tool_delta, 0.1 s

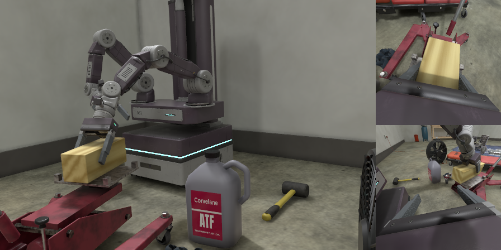R -326 201 1517, 54 41 -73, -73 -20 -65, 110. L -332 281 1092, -21 76 -61, -95 0 33, 89. Camera 560, -1 17 99, 100 5 0

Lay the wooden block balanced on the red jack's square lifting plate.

R500500500500500500500 L496499501500500500490
